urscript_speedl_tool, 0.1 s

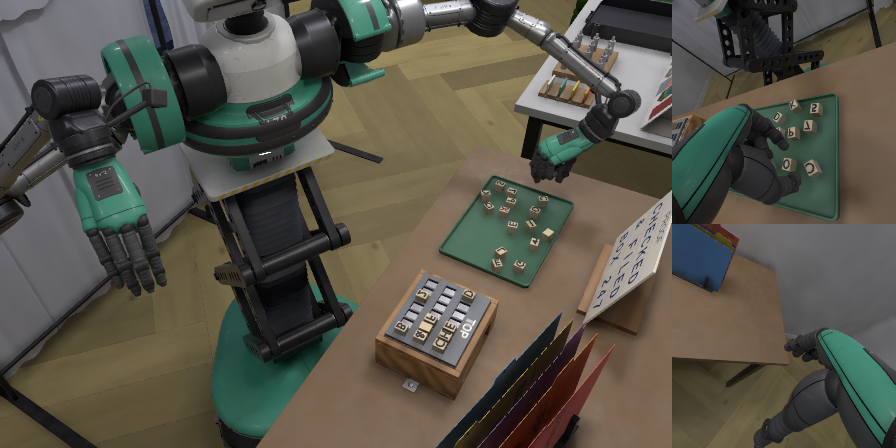R -290 588 561, 0 100 -1, 48 -1 -88, 96, tips 15 -12 123, 21 106 124, 4 106 125, -13 107 122, -28 104 102. L 422 867 1011, 1 100 -1, 100 -1 -4, 18, tips 15 -24 124, 15 -69 126, 7 -44 74, -10 -40 66, -21 -39 60. Base. Camera 954, -3 70 72, 100 5 0

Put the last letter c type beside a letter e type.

speedl(in_tool([0.000, 0.000, 0.000, 0.00, 0.00, 0.00]), a=5) # right
rq_move(0) # right
set_thumb([0.000, 0.000, 0.000]) # right
set_index([0.000, 0.000, 0.000]) # right
set_middle([0.000, 0.000, 0.000]) # right
set_ring([0.000, 0.000, 0.000]) # right
set_little([0.000, 0.000, 0.000]) # right
speedl(in_tool([0.005, 0.003, 0.087, 0.03, 0.01, -0.03]), a=5) # left
rq_move(208) # left
set_thumb([0.000, 0.000, 0.000]) # left
set_index([0.000, 0.000, 0.000]) # left
set_middle([0.000, 0.000, 0.000]) # left
set_ring([0.000, 0.000, 0.000]) # left
set_little([0.000, 0.000, 0.000]) # left
set_base([0.000, 0.000, 0.00])
